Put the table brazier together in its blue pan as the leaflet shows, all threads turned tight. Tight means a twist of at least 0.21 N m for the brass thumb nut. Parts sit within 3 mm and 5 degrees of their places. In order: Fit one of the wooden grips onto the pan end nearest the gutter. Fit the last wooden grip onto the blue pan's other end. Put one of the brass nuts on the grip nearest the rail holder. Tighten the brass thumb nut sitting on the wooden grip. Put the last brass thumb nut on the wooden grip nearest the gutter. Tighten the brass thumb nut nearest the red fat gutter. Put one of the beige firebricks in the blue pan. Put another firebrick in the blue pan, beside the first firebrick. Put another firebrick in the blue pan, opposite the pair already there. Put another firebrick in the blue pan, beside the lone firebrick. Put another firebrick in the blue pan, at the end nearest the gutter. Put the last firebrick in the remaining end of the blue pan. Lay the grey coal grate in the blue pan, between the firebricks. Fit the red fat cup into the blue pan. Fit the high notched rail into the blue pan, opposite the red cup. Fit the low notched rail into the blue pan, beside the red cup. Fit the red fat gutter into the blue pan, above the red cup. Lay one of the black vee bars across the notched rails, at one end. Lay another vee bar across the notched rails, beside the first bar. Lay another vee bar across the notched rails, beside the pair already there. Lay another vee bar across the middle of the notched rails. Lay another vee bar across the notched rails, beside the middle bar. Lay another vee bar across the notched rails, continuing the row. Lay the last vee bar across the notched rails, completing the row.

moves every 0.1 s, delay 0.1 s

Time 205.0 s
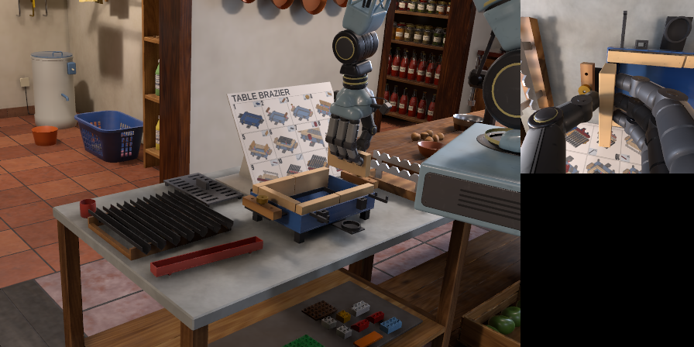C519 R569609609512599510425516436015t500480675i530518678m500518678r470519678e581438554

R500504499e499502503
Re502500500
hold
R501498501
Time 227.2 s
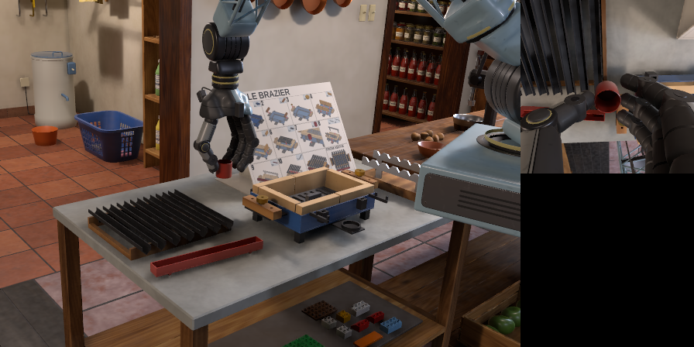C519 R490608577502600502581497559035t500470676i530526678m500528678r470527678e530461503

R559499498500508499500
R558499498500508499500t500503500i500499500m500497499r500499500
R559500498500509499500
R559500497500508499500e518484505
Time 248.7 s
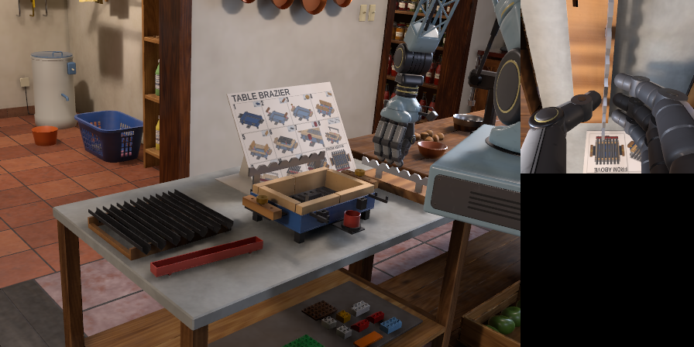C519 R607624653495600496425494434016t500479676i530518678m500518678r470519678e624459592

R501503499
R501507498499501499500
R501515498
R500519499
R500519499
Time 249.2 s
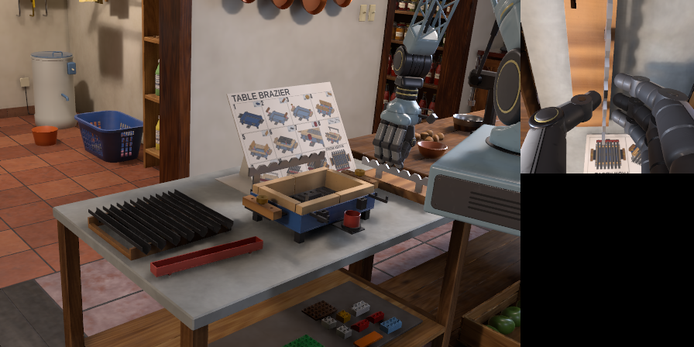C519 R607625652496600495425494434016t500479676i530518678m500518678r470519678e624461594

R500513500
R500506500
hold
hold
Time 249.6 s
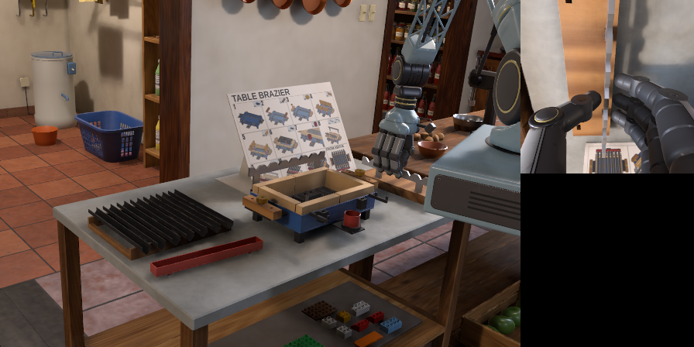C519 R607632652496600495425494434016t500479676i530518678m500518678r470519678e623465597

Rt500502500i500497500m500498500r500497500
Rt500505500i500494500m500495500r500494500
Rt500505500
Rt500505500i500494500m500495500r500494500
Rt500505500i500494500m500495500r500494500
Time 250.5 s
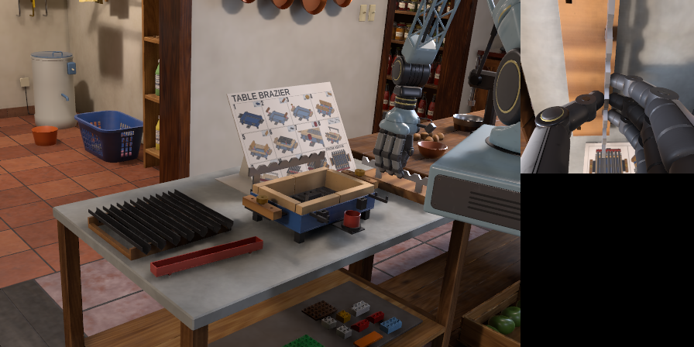C519 R607632652496600495425494434003t500484677i530510679m500511679r470510679e623465597

Rt500523489i500489495m500491495r500489495
Rt500524488i500487494m500490495r500488494
Rr500488495
Rt500522489
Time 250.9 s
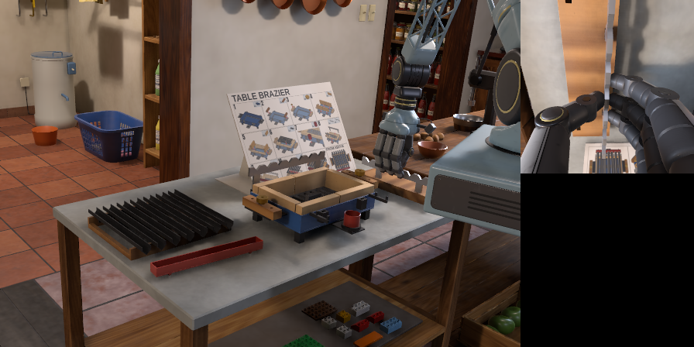C519 R607632652496600495425494434000t500486675i530509678m500510677r470510678e623465597

Rm500490496
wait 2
R500493500
R500486500
R500481500
R500479499
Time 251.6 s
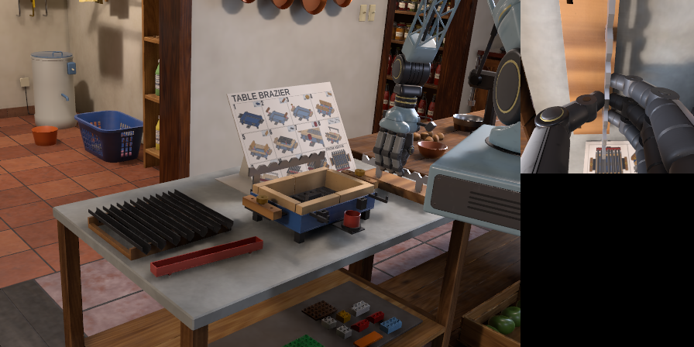C519 R607630652496600495425494434000t500486675i530509678m500510678r470510678e624463596

R500477499500504500500
R499473497500508500500
R494465490500516500500
R488460480499523500500e485469466
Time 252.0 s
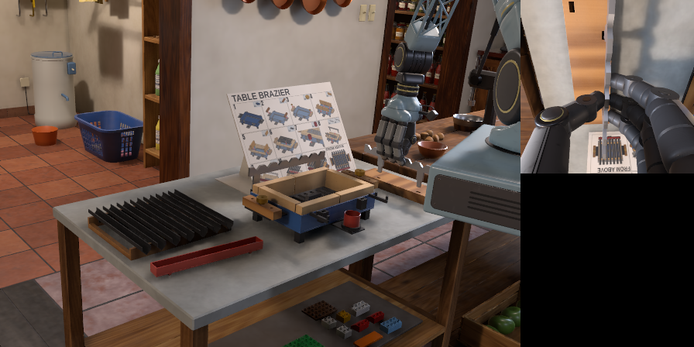C519 R607621652495600496421494438000t500486675i530509678m500510678r470510678e624457590

R481462467499529501500e480467460
R476469457499532501500
R473480450499531501500
R471488448499528500500
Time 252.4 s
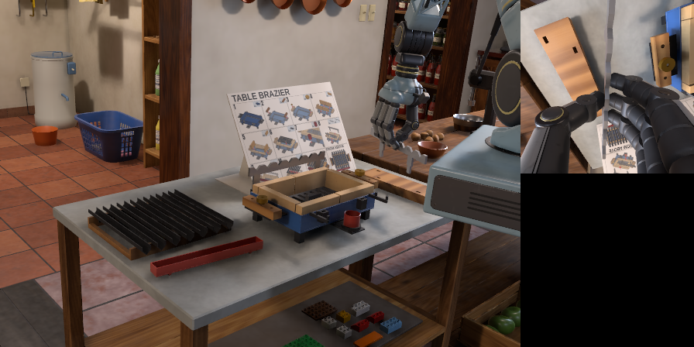C519 R600607640493600498404493472000t500486675i530509678m500510678r470510678e617444575

R471494446499527500500
R470497447499527501500
R471498446499528501500
R471499447499527501500
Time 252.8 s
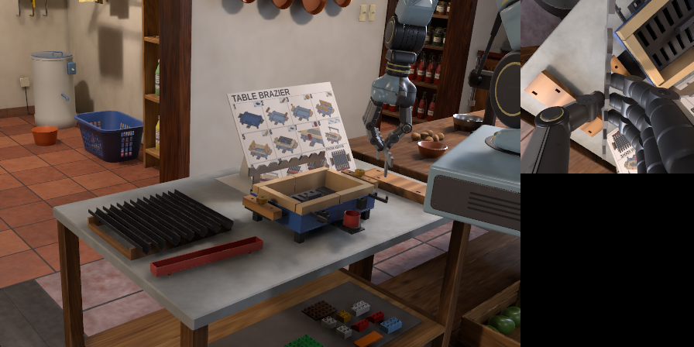C519 R589604622492600500400492506000t500486675i530509678m500510678r470510678e607436561

R471499448500526501500
R472499449499524501500e485490472
R471499449499522501500e490492475
R471501449499519501500e491493478
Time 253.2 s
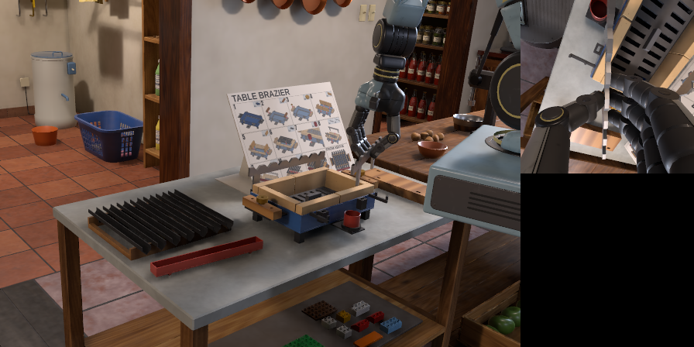C519 R575604599492600504412491546000t500486675i530509678m500510678r470510678e599432548

R474507453500519501500e486498484
R478514461500521501500e479504493
R486519476499517501500e479509505
R494520490499510500500e484512514
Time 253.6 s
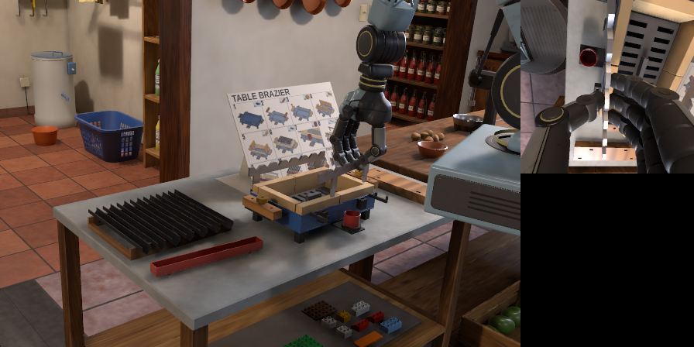C519 R565606582492599507426490566000t500486675i530509678m500510678r470510678e592431542

R500513499499504500500e493509514
hold
hold
hold
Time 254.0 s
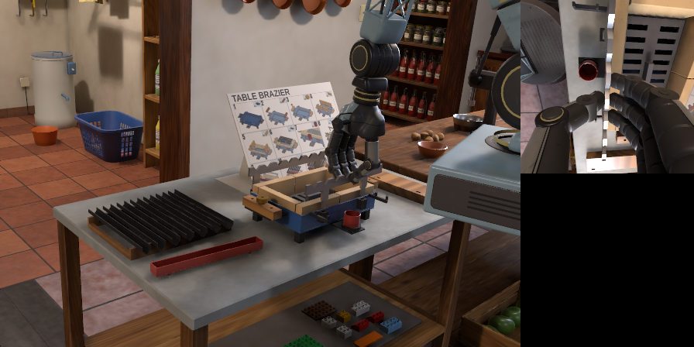C519 R563613579494600507435490575000t500486675i530509678m500510678r470510678e587434546

hold
R500502500500501501500
R501504499499501501500
R501506499
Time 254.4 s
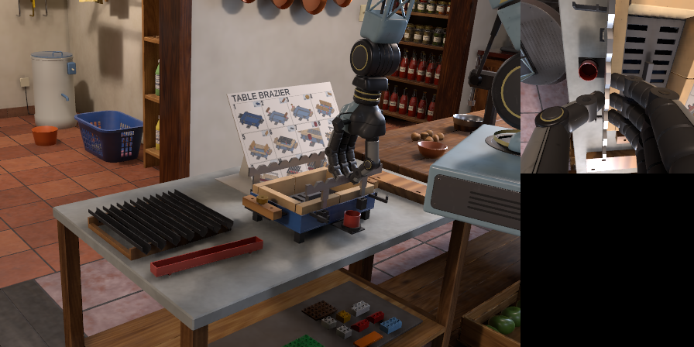C519 R563613579493600507435490576000t500486675i530509678m500510678r470510678e588434546

R501505500
R500504500
R500503500
R500502500
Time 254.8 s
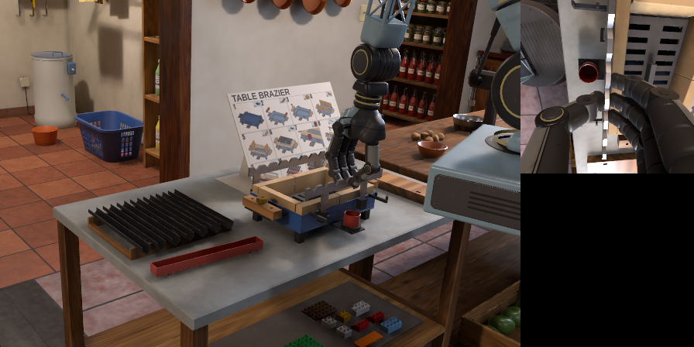C519 R563616578493600506436491576000t500486675i530509678m500510678r470510678e587436549

hold
hold
hold
R500500500
R500502500
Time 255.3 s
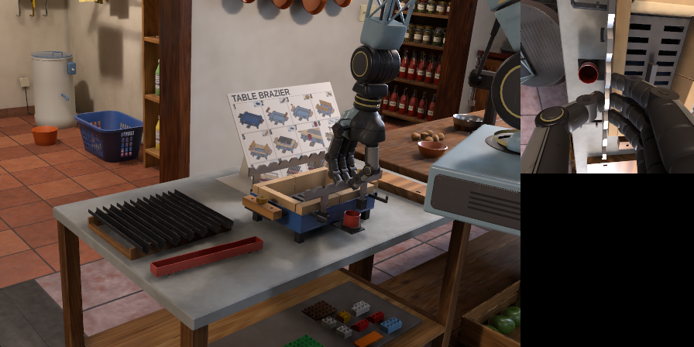C519 R563617578493600506436491576000t500486675i530509678m500510678r470510678e587436550

R501505500
R500507500m500489495
R500508500
R500507499
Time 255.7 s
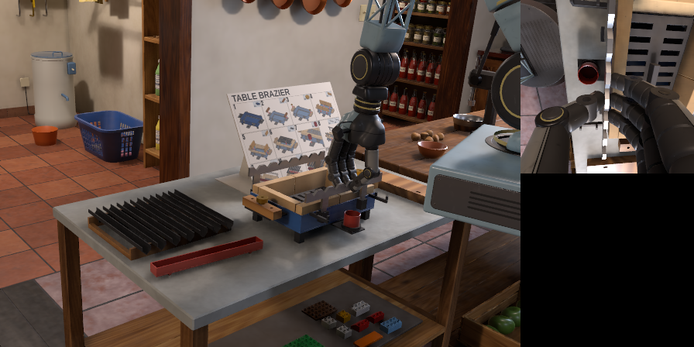C519 R563619579493600506436491576000t500486675i530509678m500510678r470510678e586438553

R500505499
R500501500
hold
hold
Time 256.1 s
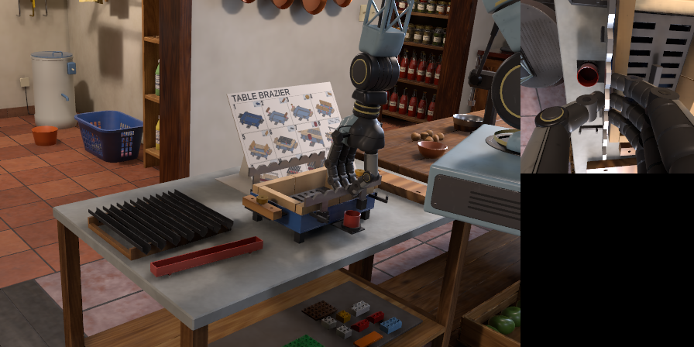C519 R563621578493600506436490576000t500486675i530509678m500510677r470510678e585439554

hold
R500502500t500511496i500494498m500494498r500494498
Rt500499500i500499500m500499500r500499500
Ri500501500m500501500r500501500
hold
Rt500500499i500501500m500501500r500501500
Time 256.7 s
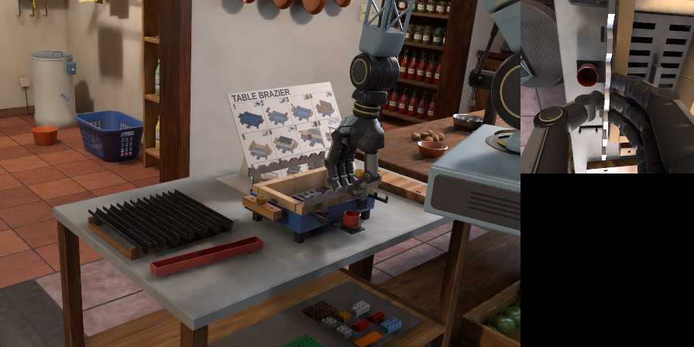C519 R563621578493600506436490576003t500484676i530511679m500511678r470511678e585439555

Rt500499500i500501500m500501500r500501500
Rt500497500i500504500m500504500r500504500
Rt500496500
hold
Rt500499500i500503500m500502500r500503500
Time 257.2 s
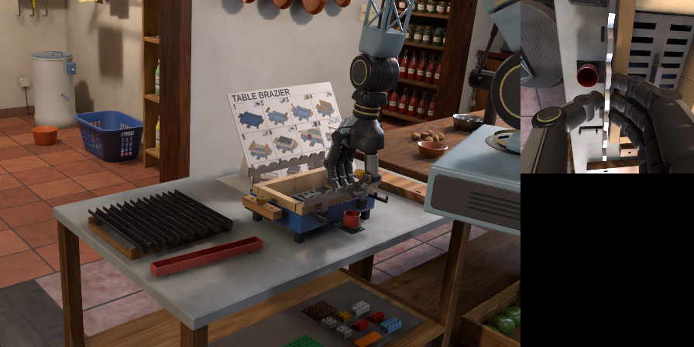C519 R563621578493600506436491576009t500482676i530514678m500514678r470514678e585439555

Rt500501500
Rt500501500m500501500
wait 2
R500491500
R499482499
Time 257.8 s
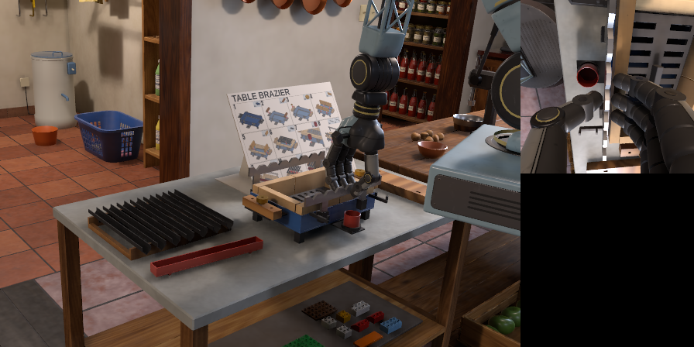C519 R563621578493600506436491576011t500481676i530517679m500516678r470517678e585439555

R493475494502501500500
R485475488502501501500
R473481481503501502500
R466488476502501502500e488493467
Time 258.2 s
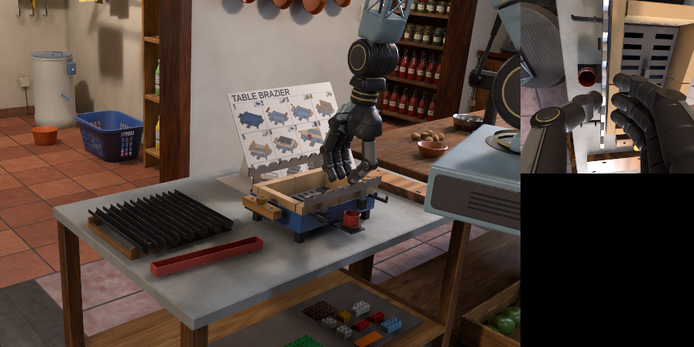C519 R559611576491599508437488576012t500481676i530517679m500516678r470517678e587433544

R462494473502501502500e482498470
R462497473502501502500e481500473
R464499474503501502500e479502474
R465500474503501502500e479503474
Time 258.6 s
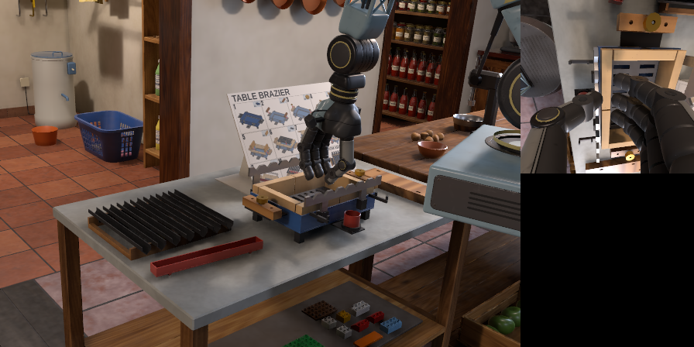C519 R544609566489599512438484577012t500481676i530517679m500516678r470517678e580432532

R465500475502501502500
R466500476502501503500
R466500476503501503500
R466500476503501503500
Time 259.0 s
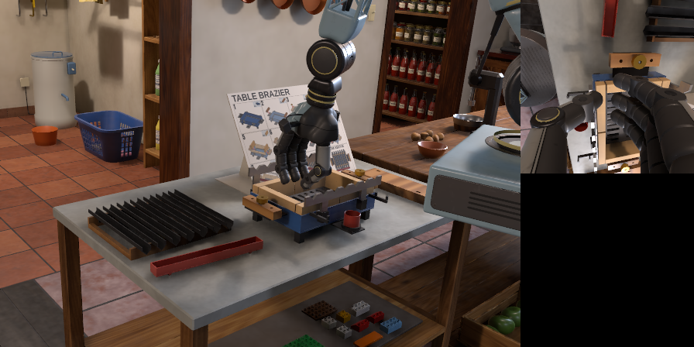C519 R530609556487598516440480577012t500481676i530517679m500516678r470517678e572433521

R464500474503501502500e482506467
R463501473503501502500e482507468
R460501472503501502500e482509466
R457502469503501503500e480511463
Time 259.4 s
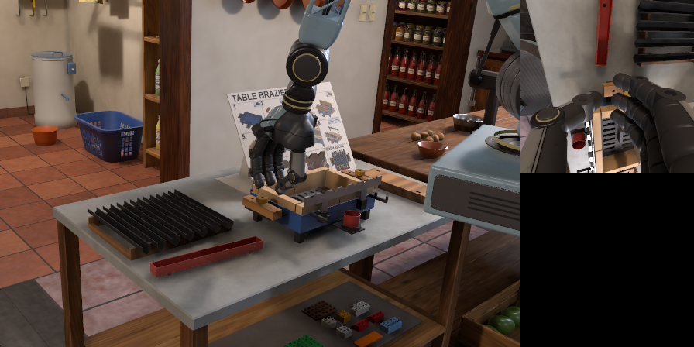C519 R515609547484597520441475577012t500481676i530517679m500516678r470517678e564436508

R457504469503501503500
R457507469504501503500
R457511469504501503500
R460518471505502504500
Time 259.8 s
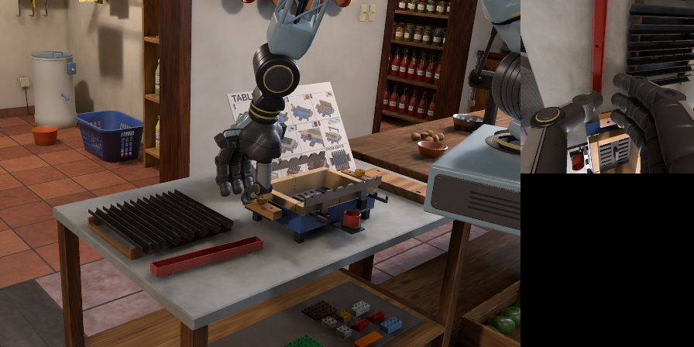C519 R499611537482595524443470577012t500481676i530517679m500516678r470517678e555441493

R469530477505502504500
R479540483505502504500
R489546491504501503500
R497544497503500503500
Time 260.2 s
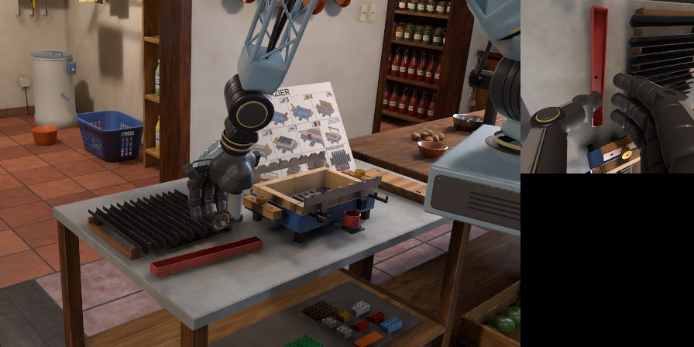C519 R484624527479593531447462576012t500481676i530517679m500516678r470517678e542455474

R501535501
R501524501501500501500
R501512500
hold
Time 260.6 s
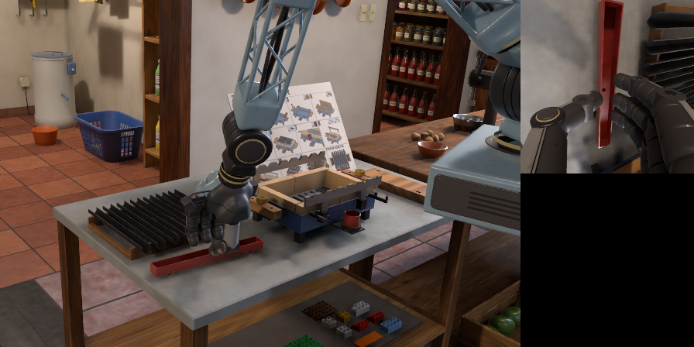C519 R484637527477591534448460575012t500481676i530517679m500516678r470517678e532469465

hold
R501500501
hold
hold
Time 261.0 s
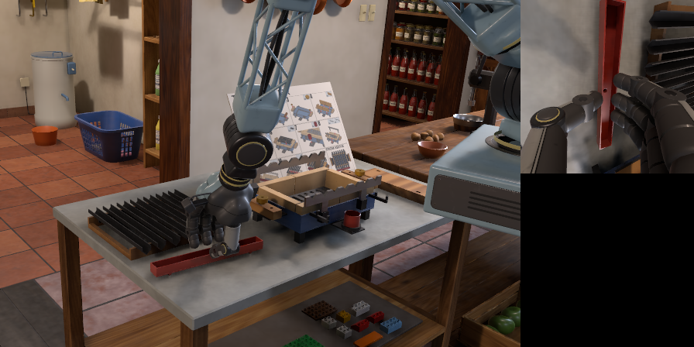C519 R484637527477591534448459575012t500481676i530517679m500516678r470517678e532470464

R502502501
R503506502
R503512502499500500500
R502515501
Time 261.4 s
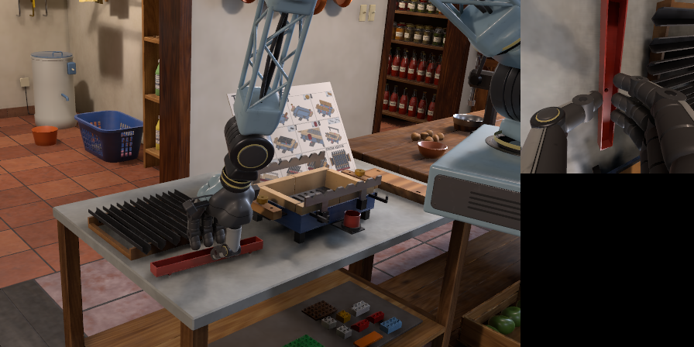C519 R485638527477591534448459575012t500481676i530517679m500516678r470517678e531470464

R501514501
R501511500t500501500i500497499m500499500r500497499
R500506501t500504500i500494500m500495500r500495500
R499502502t500503501r500495500
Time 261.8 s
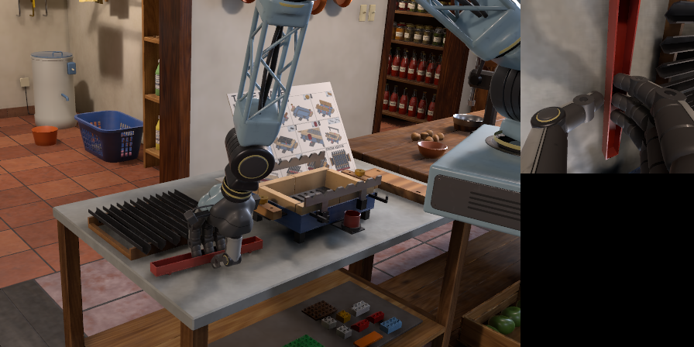C519 R486643527477592533448460576009t500484675i530515678m500516678r470515678e528475465

Rt500502501i500495500m500495500r500495500
Rt500502501i500494499m500495500r500495500
R500501501t500503501m500495500r500495500
Rt500502499i500497499m500498499r500498499
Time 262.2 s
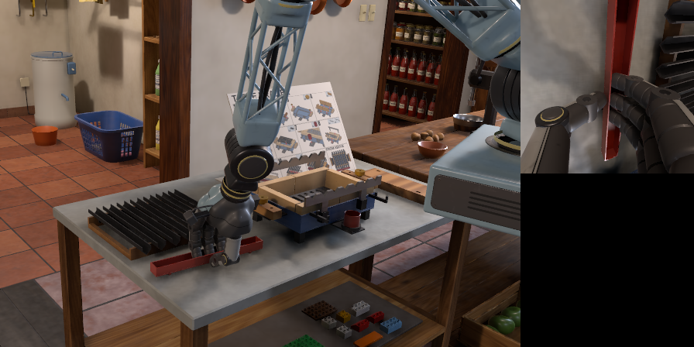C519 R485644527477592533448460576000t500487675i530510678m500511678r470510678e528475465

Rt500510495i500494497m500495497r500495497
R500497501t500518490i500490495m500491495r500491495
R500490501t500520490i500489495m500490495r500490495
R501480501i500489495m500490495r500489495
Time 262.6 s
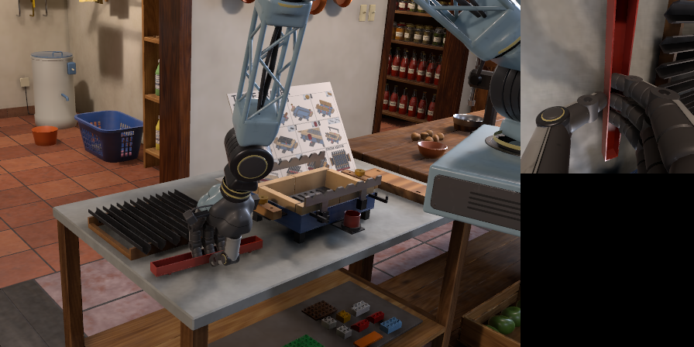C519 R485644528477592533448460576000t500488675i530509678m500509678r470509678e528475466

R502470502501499501500
R503460505
R506452509501499501500m500490496
R511450516502499501500
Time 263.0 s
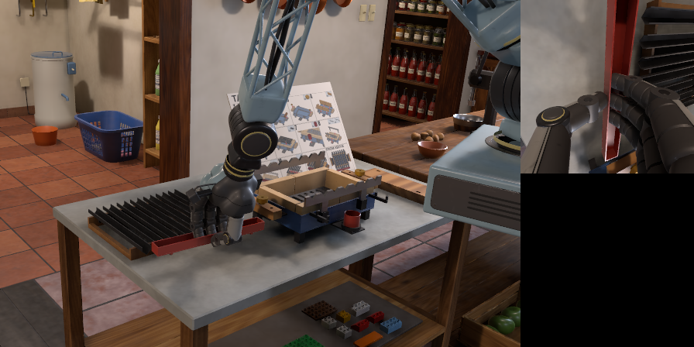C519 R486630529476591533448459575000t500489674i530509678m500509677r470509677e534466467

R516452523502498501500
R521458529502498501500
R525465536502498502500
R529474541502498502500
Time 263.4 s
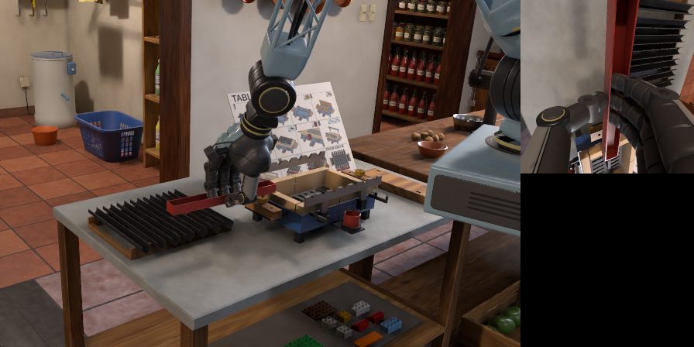C519 R493612538474590535447456572000t500489674i530509678m500509677r470509677e548450473

R531483544502498501500e512486522
R532490546502498501500e506491523
R533495546502498501500e501495526
R533497546502499501500
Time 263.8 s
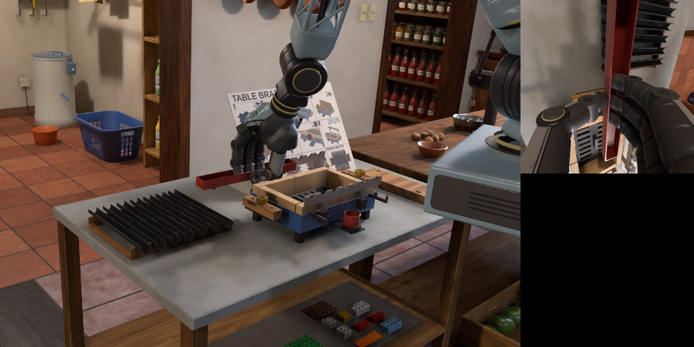C519 R504606553471589536445454570000t500489674i530509678m500509677r470509677e554443482

R533499547502499501500
R533500547502499501500
R533500547
R531500544501499501500e498501537
